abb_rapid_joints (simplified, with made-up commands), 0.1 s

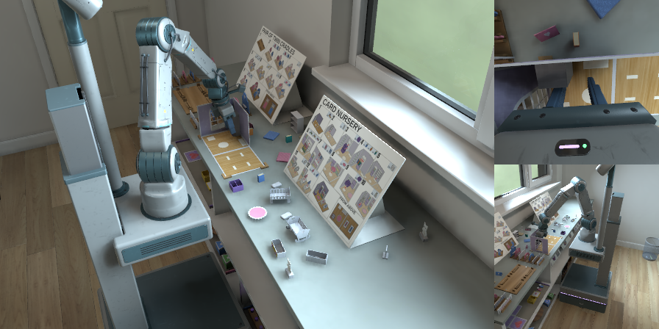R joints -65 21 -23 121 0 30 44, 397 294 772, 21 1 -98, 0 -100 -1, 39. Torso joints 341. Base. Camera -110 -1229 1710, 29 77 -57, 92 -38 -5
MoveAbsJ [-64.6,20.7,-22.8,121.4,-0.2,30.3,43.9], v10, fine, tool0;
g_MoveTo 38.7;
Set_torso [341.3];
Set_base [0.0,0.0,0.0];

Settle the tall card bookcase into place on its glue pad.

MoveAbsJ [-64.7,20.8,-22.8,121.3,-0.2,30.3,44.0], v10, fine, tool0;
Set_base [0.1,0.0,0.0];
